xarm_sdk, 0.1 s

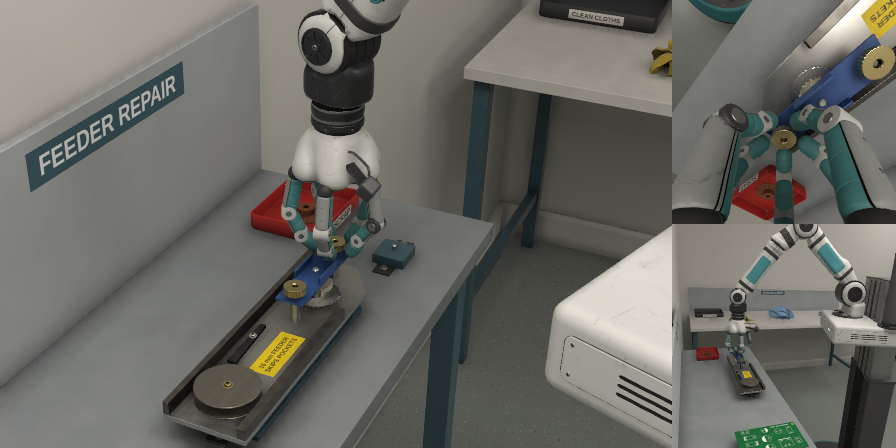R 566 39 87, 0 0 -100, 98 19 0, 31, tips 0 -24 147, 22 -7 147, 14 19 146, -14 19 146, -23 -8 147. Base. Camera -178 808 725, 60 -62 -50, -71 -70 2
arm.set_servo_cartesian([566.3, 39.4, 87.3, 179.8, 0.0, 100.7])
arm.set_gripper_position(165)
arm.move_thumb(0.0, -23.6, 146.8)
arm.move_index(22.2, -7.0, 146.6)
arm.move_middle(13.6, 19.1, 146.3)
arm.move_ring(-13.5, 18.7, 146.4)
arm.move_little(-22.6, -7.5, 147.0)
base.move(0.0, 0.0, 0.0)

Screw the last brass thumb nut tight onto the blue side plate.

arm.set_servo_cartesian([566.4, 39.3, 87.2, 179.9, 0.0, 126.4])
arm.set_gripper_position(167)
arm.move_thumb(0.0, -23.7, 146.8)
arm.move_index(22.7, -6.9, 146.8)
arm.move_middle(13.6, 19.2, 146.3)
arm.move_ring(-13.1, 18.3, 146.0)
arm.move_little(-22.7, -7.7, 147.0)
